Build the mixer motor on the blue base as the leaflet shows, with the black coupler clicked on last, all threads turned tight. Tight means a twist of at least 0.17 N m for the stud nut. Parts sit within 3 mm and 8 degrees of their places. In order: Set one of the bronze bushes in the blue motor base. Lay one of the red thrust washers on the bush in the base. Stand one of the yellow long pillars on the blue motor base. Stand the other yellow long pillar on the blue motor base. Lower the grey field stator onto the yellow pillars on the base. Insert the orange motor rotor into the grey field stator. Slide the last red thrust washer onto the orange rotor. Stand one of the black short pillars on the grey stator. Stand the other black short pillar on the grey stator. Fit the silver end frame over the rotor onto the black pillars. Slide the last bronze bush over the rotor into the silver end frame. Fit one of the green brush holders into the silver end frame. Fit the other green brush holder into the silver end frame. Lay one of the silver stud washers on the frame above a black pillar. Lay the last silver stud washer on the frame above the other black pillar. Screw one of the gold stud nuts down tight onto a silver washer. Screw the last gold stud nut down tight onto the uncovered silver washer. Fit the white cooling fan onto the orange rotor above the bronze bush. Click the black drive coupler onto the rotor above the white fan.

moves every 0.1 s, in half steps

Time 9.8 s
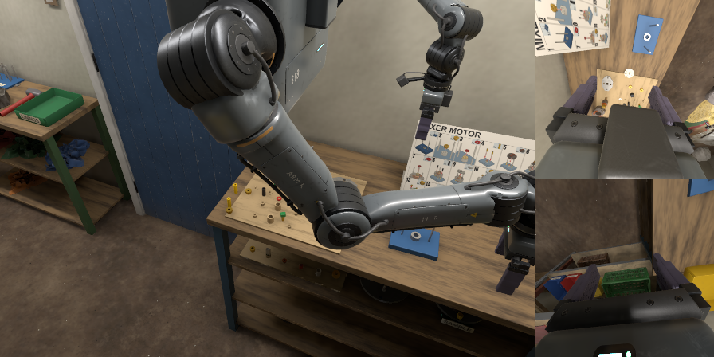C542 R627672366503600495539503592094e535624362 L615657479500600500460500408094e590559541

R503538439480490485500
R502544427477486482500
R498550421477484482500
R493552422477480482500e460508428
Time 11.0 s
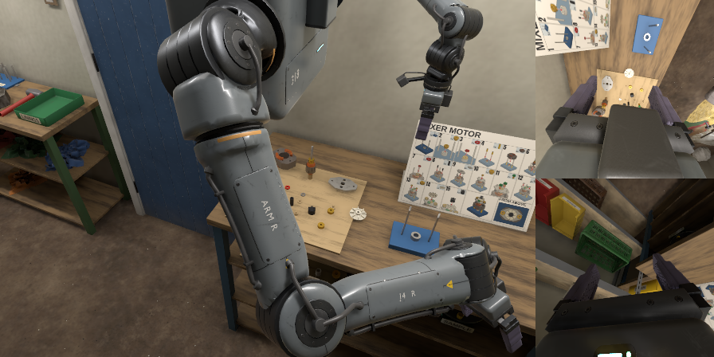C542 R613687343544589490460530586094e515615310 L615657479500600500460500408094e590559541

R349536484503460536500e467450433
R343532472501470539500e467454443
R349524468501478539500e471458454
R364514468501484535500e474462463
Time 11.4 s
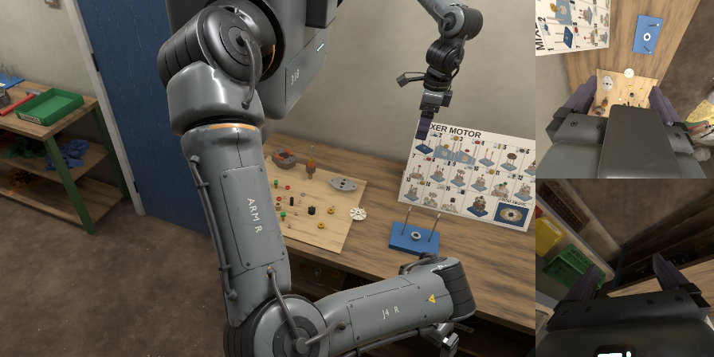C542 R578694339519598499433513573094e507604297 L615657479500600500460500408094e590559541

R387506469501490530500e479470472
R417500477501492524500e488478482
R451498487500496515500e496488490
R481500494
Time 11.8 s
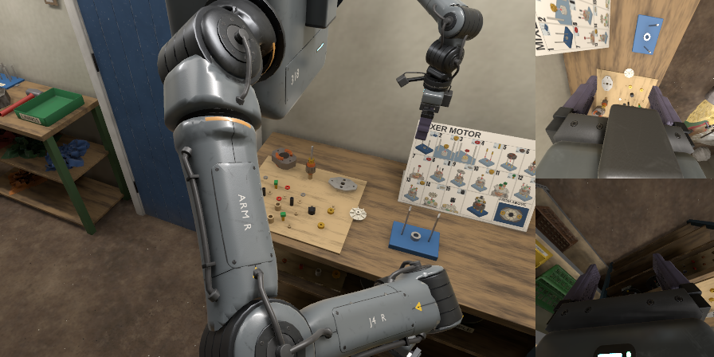C542 R559695333501600500428500569094e503599292 L615657479500600500460500408094e590559541

hold
hold
hold
hold
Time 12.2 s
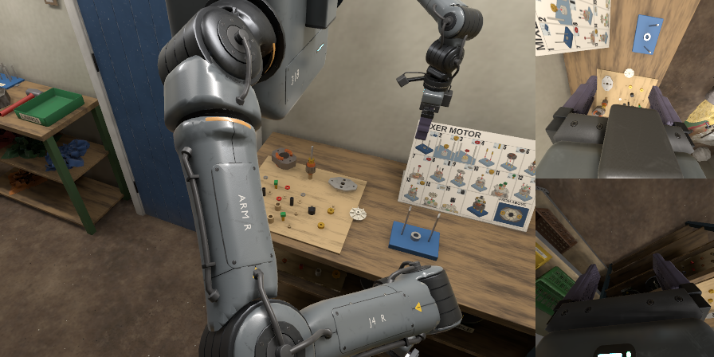C542 R558695333500600500428500569094e503599292 L615657479500600500460500408094e590559541

hold
R502498501
hold
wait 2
B497497505
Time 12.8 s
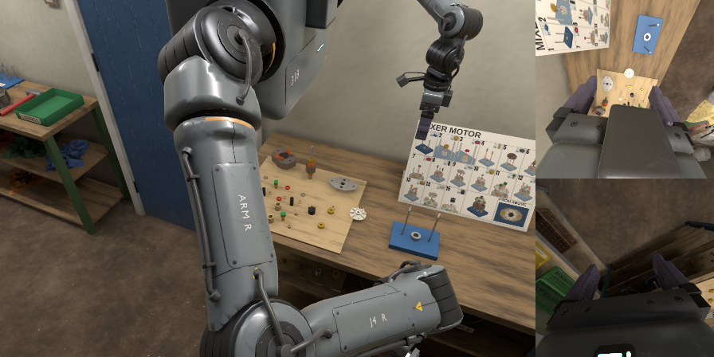C542 R558695333500600500428500569094e503599292 L615657479500600500460500408094e590559541

B492491518
B485483533
B478475547
B473469558
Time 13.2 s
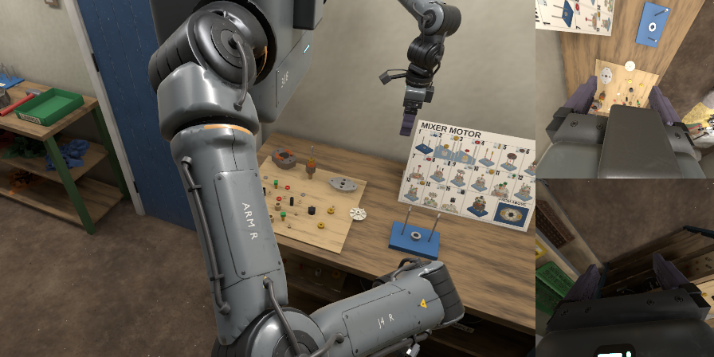C542 R558695335500600500422500562094e507599289 L602657485500600500468500405094e570559545

B470465565
B469463567
B470464567
R501500498 B473467562
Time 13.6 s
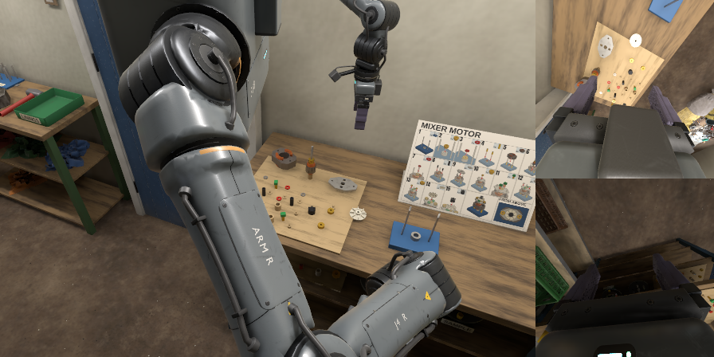C542 R556695338500600500411500545094e516599282 L568657494500600500489500401094e525559546

B476472554
B481478542
B487485528
B494493513
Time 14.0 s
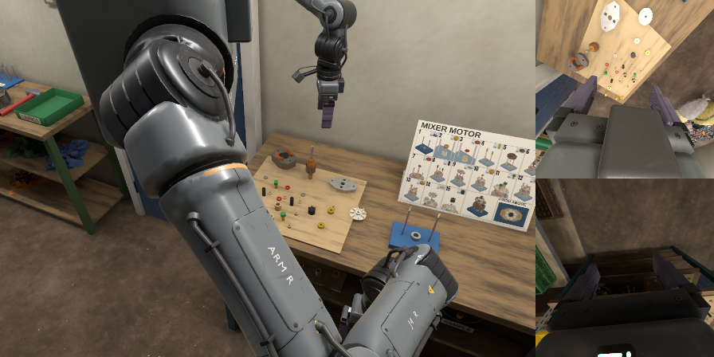C542 R555695339500600500405500532094e522599279 L545657496500600500502500400094e496559542

B500499504
B502502506
B503502513
B503501519
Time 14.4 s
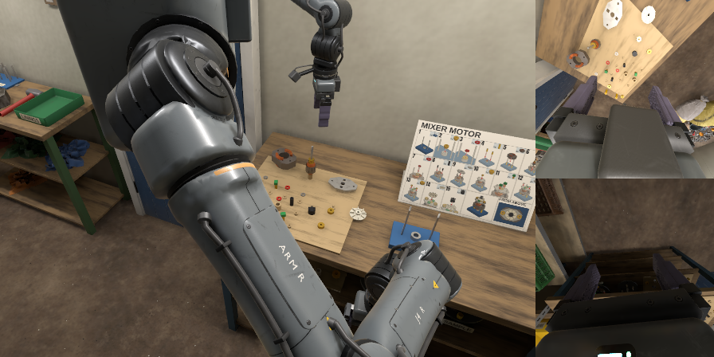C542 R557695342500600500405500530094e526599280 L543657498500600500505500400094e493559542

B503501525
B504502531
B506503537
B507503543
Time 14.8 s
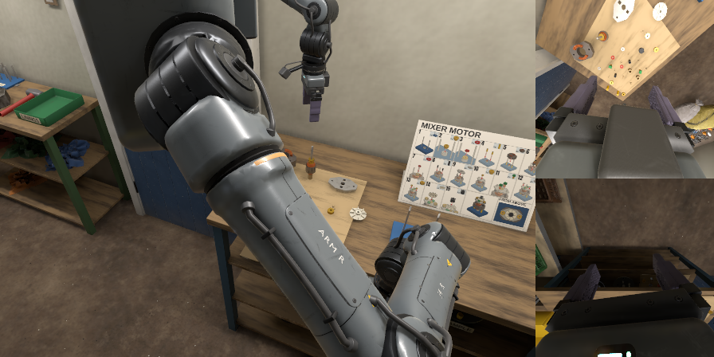C542 R564695352500600500402500521094e539599287 L535657506500600500514500401094e481559545

B507503547
B507504552
B508505557
B509505561
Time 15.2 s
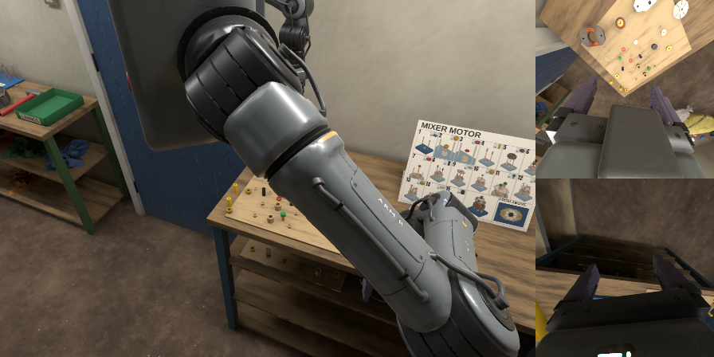C542 R573695369500600500400500505094e558599302 L520657517500600500530500405094e460559547

B510505565
B511505568
B511505571
B511505574
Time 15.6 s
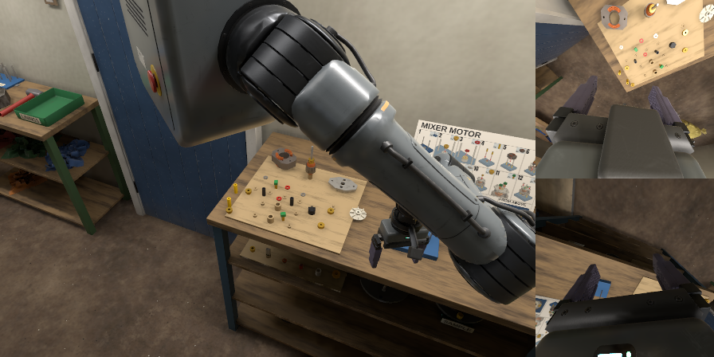C542 R581695395500600500401500484094e581599326 L499657528500600500549500413094e433559545

B511506577
B512507579
B512507581
B512506582
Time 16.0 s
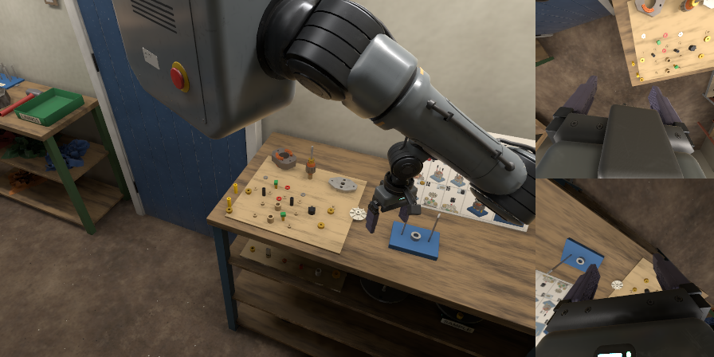C542 R583695426500600500408500460094e600599359 L471657535500600500569500428094e403559535

B512506582
B513506583
B513506583
B512507582
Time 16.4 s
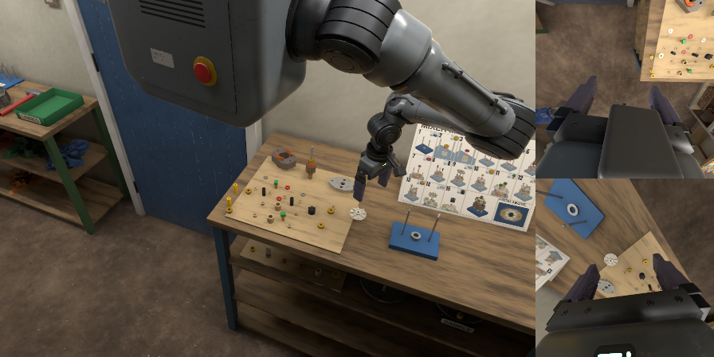C542 R578695458500600500422500438094e611599397 L441657534500600500585500448094e376559517

B512507581
B512506579
B512506577
B511506575
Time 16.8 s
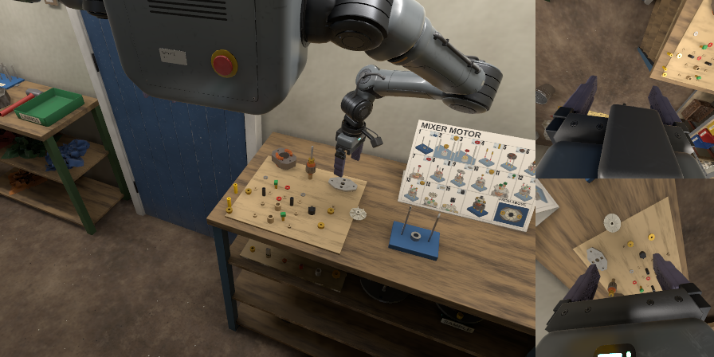C542 R564695486500600500439500421094e611599436 L413657526500600500596500470094e354559494

B511505573
B510505569
B510505566
B510505562
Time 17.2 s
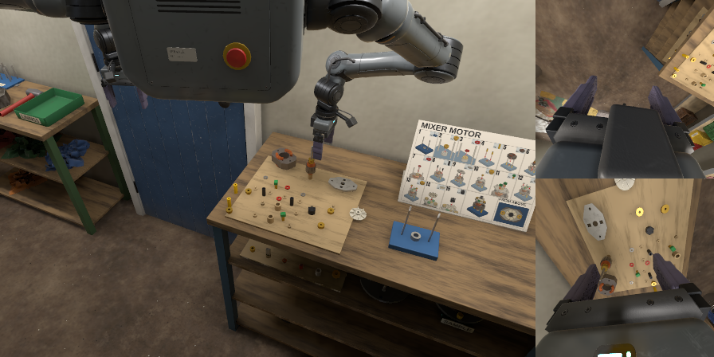C542 R547695508500600500458500409094e604599469 L390657514500600500600500492094e340559469

B509504558
B508504553
B507504549
B507503544
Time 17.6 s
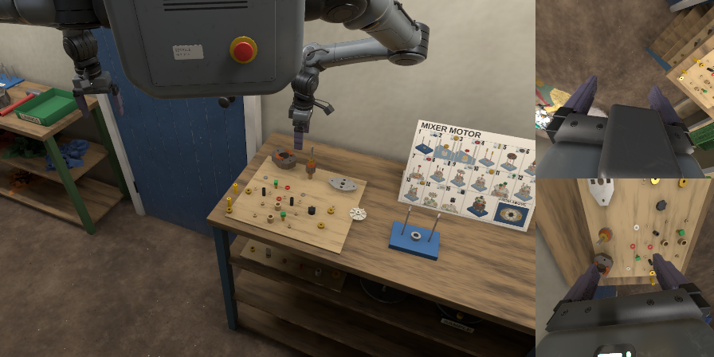C542 R531695522500600500474500403094e593599493 L375657501500600500600500509094e333559449

B506503538
B505502532
B504502527
B503502522
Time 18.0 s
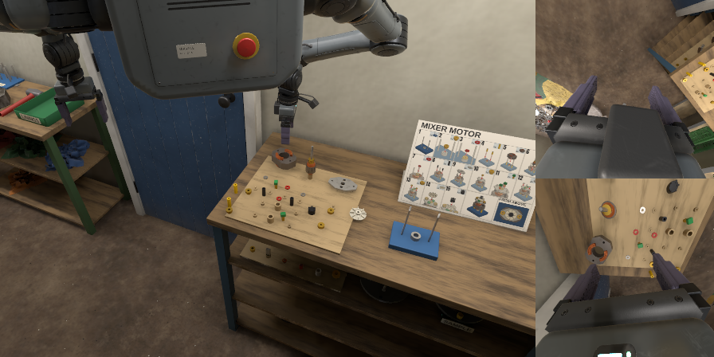C542 R519695529500600500484500401094e585599507 L367657492500600500598500519094e331559435

B502501516
B502500509
hold
hold
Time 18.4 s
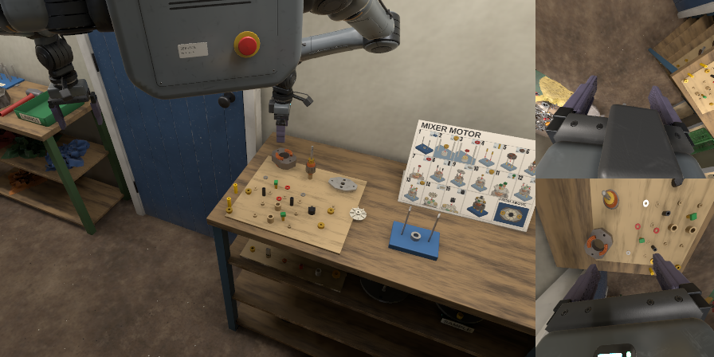C542 R516695531500600500488500401094e582599511 L365657489500600500597500523094e330559431

hold
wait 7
R501500498
hold
hold
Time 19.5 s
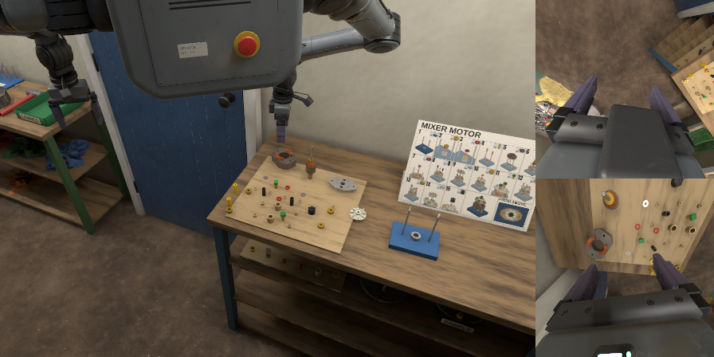C542 R516695531500600500487500401094e582599511 L365657489500600500597500522094e330559432

hold
R492510494500498500460
R479524487500496500460
R461546473500492500460
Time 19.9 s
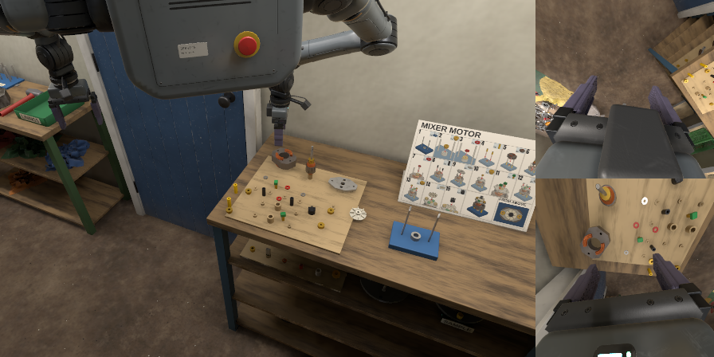C542 R513699529500600500490500401092e580601511 L365657489500600500597500522094e330559432

R445564460500488500500
R431580452500486500460
R425588450500484500467
R422590447500482500500
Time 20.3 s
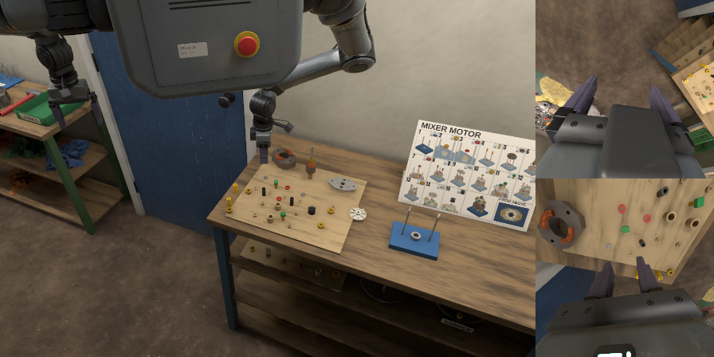C542 R497717518500600499501499400037e567612509 L365657489500600500597500522094e330559432

R424590447502484501500
R438588457502488501500e420538485
R454582470500490500500
R475560488502494501500
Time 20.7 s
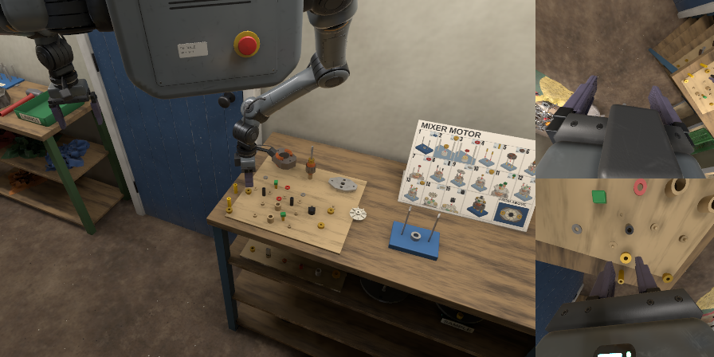C542 R485736510500600500511500401037e548621505 L365657489500600500597500522094e330559432

R492538493
R501520498
hold
hold
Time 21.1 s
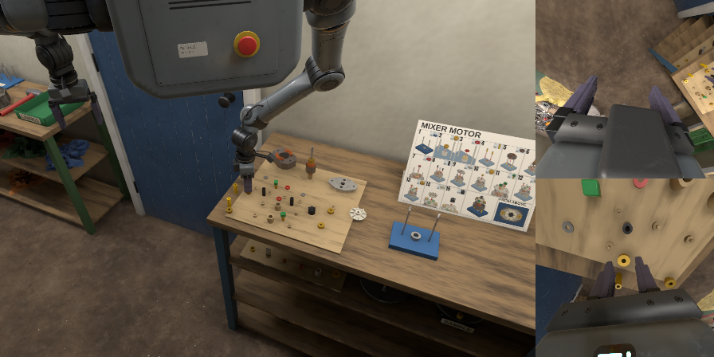C542 R484740509500600500511500401037e545623504 L365657489500600500597500522094e330559432

hold
hold
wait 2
R502512501
R501524503
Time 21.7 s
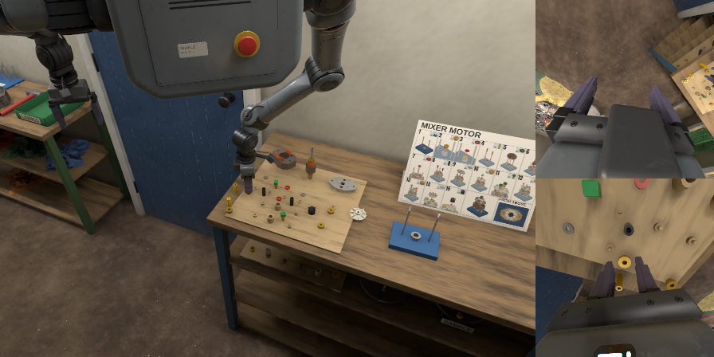C542 R485742510500600500511500401037e545623504 L365657489500600500597500522094e330559432

R500526500
R498520499500500500478
R500512500
hold
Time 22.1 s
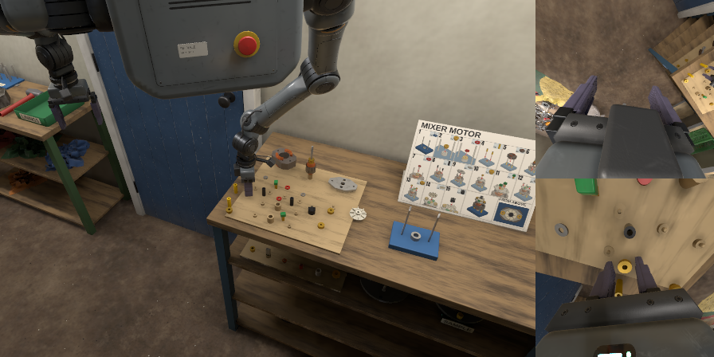C542 R484745510500600500511500401037e541625502 L365657489500600500597500522094e330559432

R500502500
hold
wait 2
R501500498500500500491
hold
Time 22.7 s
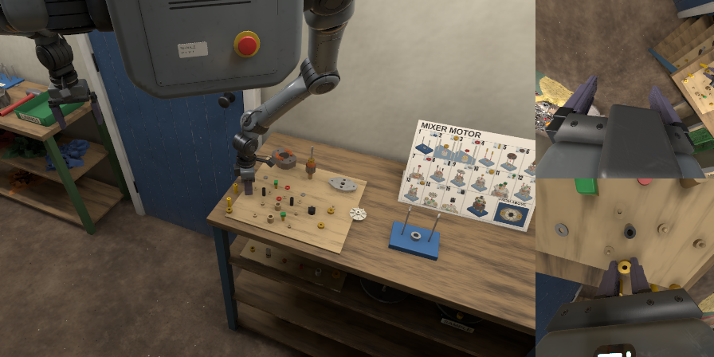C542 R484745510500600500511500401023e541625502 L365657489500600500597500522094e330559432

hold
hold
R500484500
R500464500
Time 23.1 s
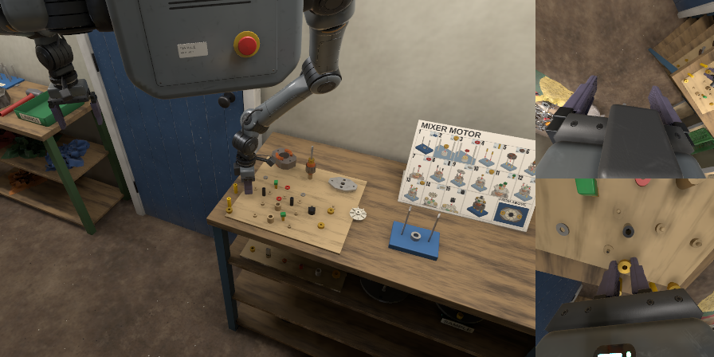C542 R484743509500600500511500401023e542624502 L365657489500600500597500522094e330559432

R509434499
R518406494497498501500
R538392485498496499500e580464522
R559390477500496500500e589460515
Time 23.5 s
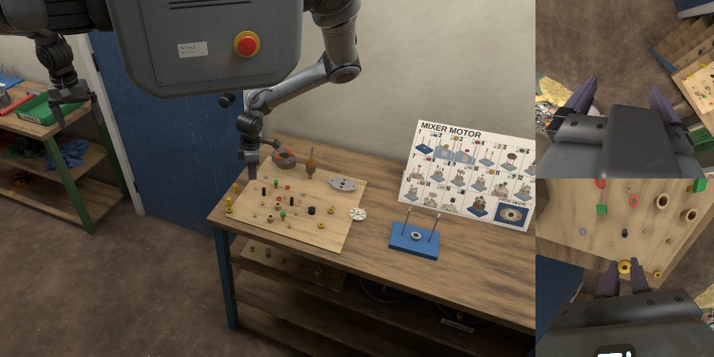C542 R490722507500600500513500401023e557619506 L365657489500600500597500522094e330559432

R580400468500496500500e599456502
R597414464498494499500e603450492
R608434458498494499500e607442481
R617452453501494498500
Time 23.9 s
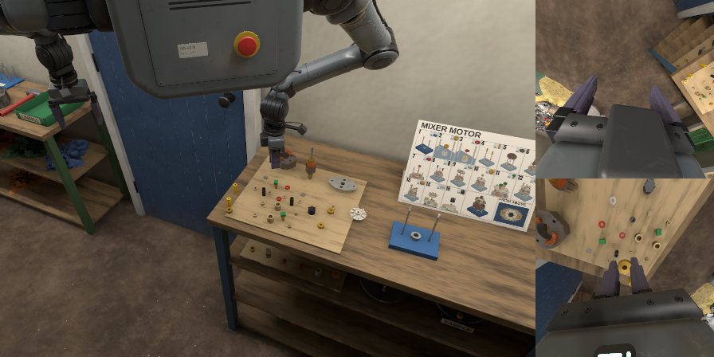C542 R512704499500600500517500401023e580607505 L365657489500600500597500522094e330559432

R621468448500494500500
R623482447498496499500
R624492449500496500500
R624498449500494500500
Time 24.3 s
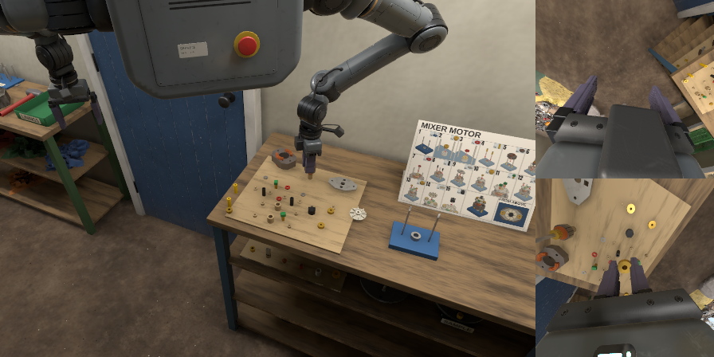C542 R540701487500600500520500402023e603590492 L365657489500600500597500522094e330559432

R626500450500494500500
R624500449499494502500
R624500449502494501500
R624500451502494501500
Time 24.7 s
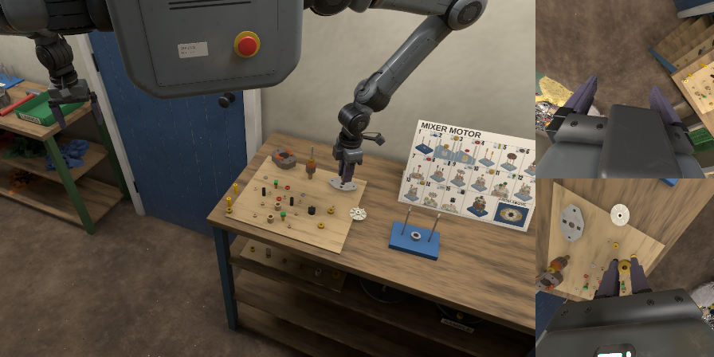C542 R568701475500600500525500403023e615571481 L365657489500600500597500522094e330559432

R624500451
R624500451500496500500
R624500449500494500500
R624500449500494500500
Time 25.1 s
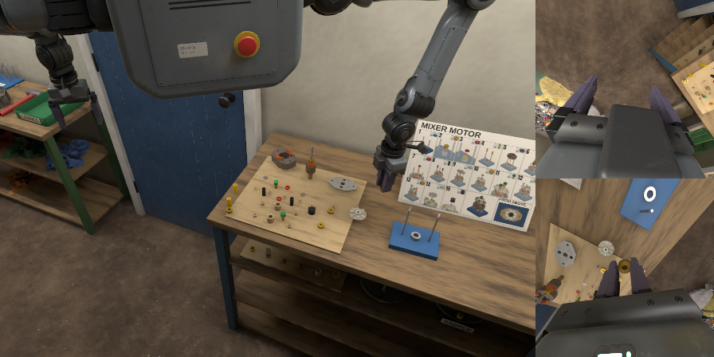C542 R595701464500600500529500404023e618560475 L365657489500600500597500522094e330559432

R624500449501494498500
R619502452501496498500
R599514458500496500500
R573526469
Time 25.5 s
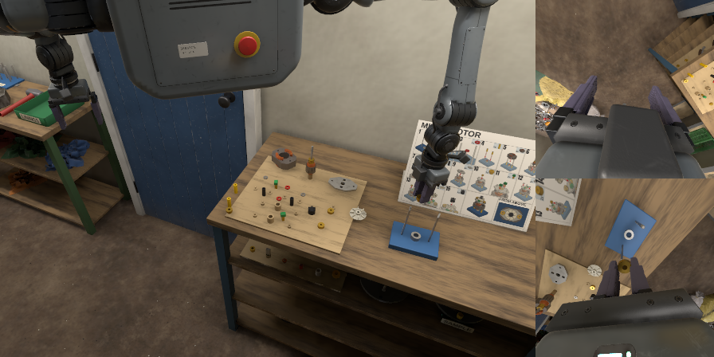C542 R620703454500600500532500405023e618559474 L365657489500600500597500522094e330559432

R542534483
R516532492
R503520499
hold
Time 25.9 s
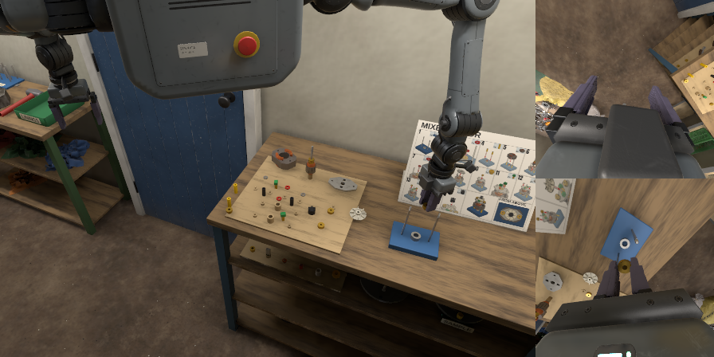C542 R623708452500600500532500405023e617566474 L365657489500600500597500522094e330559432

hold
R499500502500498500500
hold
hold
hold
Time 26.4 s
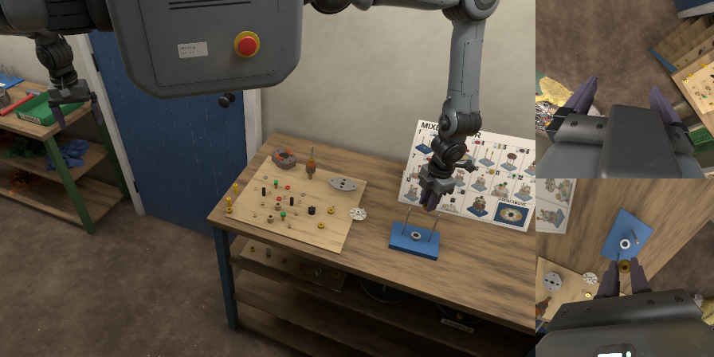C542 R623708452500600500533500406023e617566474 L365657489500600500597500522094e330559432

R500516500
R498536499
R498566499e482570506
R500590500
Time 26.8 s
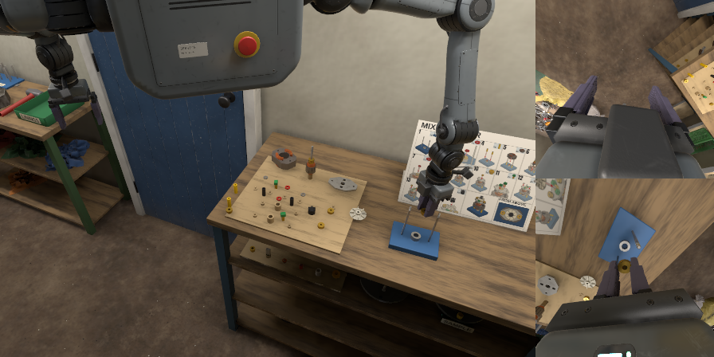C542 R623717452500600500533500405023e615575474 L365657489500600500597500522094e330559432

R497598503
R499590497
R500566500
R500538500
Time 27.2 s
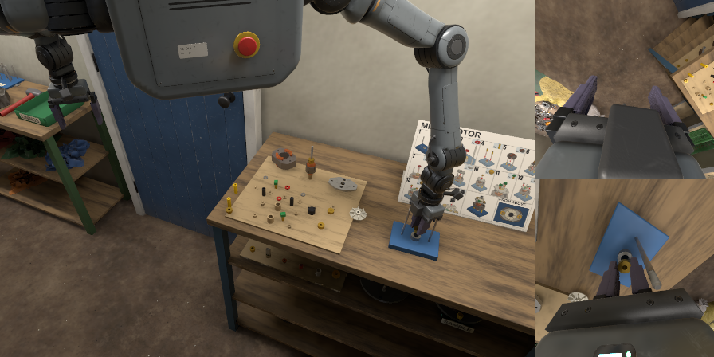C542 R623736452500600500533500406023e608595472 L365657489500600500597500522094e330559432

R502516501
hold
hold
hold
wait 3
